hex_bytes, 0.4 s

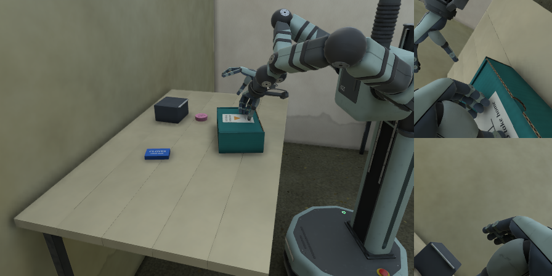R 96 370 1218, -78 62 -8, -62 -78 3, 81, tips 12 -10 103, 18 89 104, 3 89 106, -11 90 102. L 144 433 1035, -23 97 -1, 13 2 -99, 38, tips 12 -14 105, 18 -64 105, 3 -65 105, -10 -65 102. Base. Camera 525, -1 45 89, 100 2 0

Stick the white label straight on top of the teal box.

7FF8018058008008000008008008008008008008008008008008008007E180C772800800800868800800800800800800800800800800800800800800800
